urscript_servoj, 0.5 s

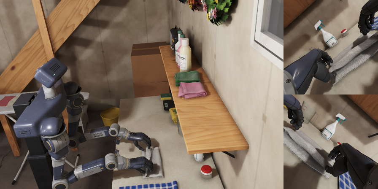R joints 40 -7 -49 107 1 -38 -7, 509 -99 43, 45 10 -89, 87 18 46, 30, tips 15 24 124, 21 69 125, 4 70 125, -13 70 122, -27 71 109. L joints 42 -8 -52 107 -2 -37 -4, 509 98 43, 46 -8 -89, -87 16 -46, 30, tips 15 -24 124, 21 -69 125, 4 -69 125, -13 -69 122, -28 -71 109. Torso joints 620. Base. Camera 560 -1302 1170, -3 89 -46, 100 -2 -9
servoj([0.6966, -0.1259, -0.8490, 1.8609, 0.0171, -0.6545, -0.1208]) # right
rq_move(175) # right
set_thumb([0.015, 0.024, 0.124]) # right
set_index([0.021, 0.069, 0.125]) # right
set_middle([0.004, 0.070, 0.125]) # right
set_ring([-0.013, 0.070, 0.122]) # right
set_little([-0.027, 0.071, 0.109]) # right
servoj([0.7388, -0.1416, -0.9019, 1.8624, -0.0431, -0.6456, -0.0778]) # left
rq_move(175) # left
set_thumb([0.015, -0.024, 0.124]) # left
set_index([0.021, -0.069, 0.125]) # left
set_middle([0.004, -0.069, 0.125]) # left
set_ring([-0.013, -0.069, 0.122]) # left
set_little([-0.028, -0.071, 0.109]) # left
set_torso([0.620])
set_base([0.000, 0.000, 0.0000])

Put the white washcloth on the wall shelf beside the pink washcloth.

servoj([0.7684, -0.1053, -0.9809, 1.9907, -0.0728, -1.0359, -0.0264]) # right
set_thumb([0.015, 0.025, 0.124]) # right
servoj([0.7534, -0.1107, -0.9747, 1.9921, -0.0928, -1.0302, 0.0041]) # left
rq_move(174) # left
set_index([0.020, -0.069, 0.125]) # left
set_middle([0.004, -0.070, 0.125]) # left
set_base([0.000, 0.000, -0.0002])
